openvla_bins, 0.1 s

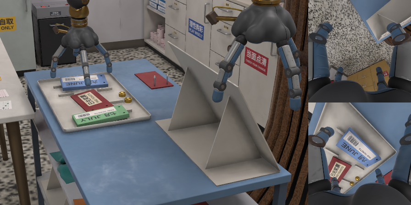R -272 -117 1904, -2 89 45, 96 -11 26, 190, tips 0 -105 179, 146 0 158, 0 104 179, -144 0 159. L 228 -37 1107, 0 92 38, -50 -33 80, 195, tips 0 110 179, 110 0 179, 0 -110 179, -110 0 179. Base. Camera 689, 1 -92 -38

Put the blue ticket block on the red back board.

128 128 128 128 128 128 248 128 128 128 128 128 128 128 128 128 128 128 128 128 128 128 128 128 128 255 128 128 128 128 128 128 128 128 128 128 128 128 128 128 128
